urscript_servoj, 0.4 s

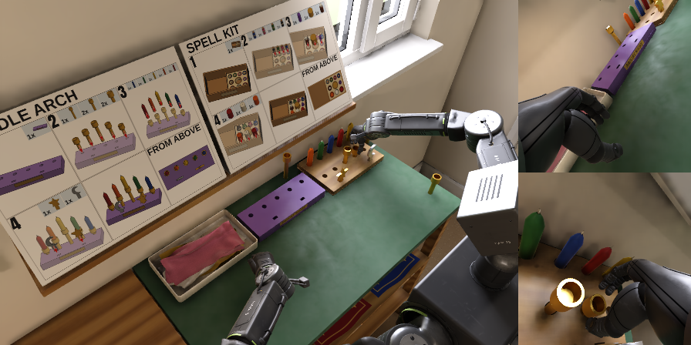R joints 103 50 -125 77 66 -50 72, 641 -394 69, 0 0 -100, 86 -50 0, 42, tips 13 12 104, 20 67 105, 5 66 105, -8 34 55, -18 33 50. L joints 103 68 -123 130 37 -39 62, 467 186 69, 15 -7 -99, -88 45 -17, 38, tips 13 -14 105, 18 -64 105, 3 -64 105, -10 -65 102, -23 -67 92. Torso joints 652. Base. Camera 19 597 1091, 53 -45 -72, -65 -76 0
servoj([1.8039, 0.8770, -2.1736, 1.3475, 1.1598, -0.8793, 1.2556]) # right
rq_move(123) # right
set_thumb([0.013, 0.012, 0.104]) # right
set_index([0.020, 0.067, 0.105]) # right
set_middle([0.005, 0.066, 0.105]) # right
set_ring([-0.008, 0.034, 0.055]) # right
set_little([-0.018, 0.033, 0.050]) # right
servoj([1.7929, 1.1851, -2.1405, 2.2758, 0.6429, -0.6728, 1.0812]) # left
rq_move(136) # left
set_thumb([0.013, -0.014, 0.105]) # left
set_index([0.018, -0.064, 0.105]) # left
set_middle([0.003, -0.064, 0.105]) # left
set_ring([-0.010, -0.065, 0.102]) # left
set_little([-0.023, -0.067, 0.092]) # left
set_torso([0.652])
set_base([0.000, 0.000, 0.0000])

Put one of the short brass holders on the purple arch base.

servoj([1.7389, 0.8813, -2.1161, 1.3305, 1.1198, -0.8789, 1.2587]) # right
set_index([0.020, 0.066, 0.105]) # right
set_ring([-0.009, 0.034, 0.055]) # right
servoj([1.7886, 1.1840, -2.1404, 2.2744, 0.6370, -0.6717, 1.0846]) # left
set_middle([0.003, -0.065, 0.105]) # left
set_ring([-0.010, -0.064, 0.102]) # left
set_torso([0.653])
set_base([0.000, 0.000, 0.0001])
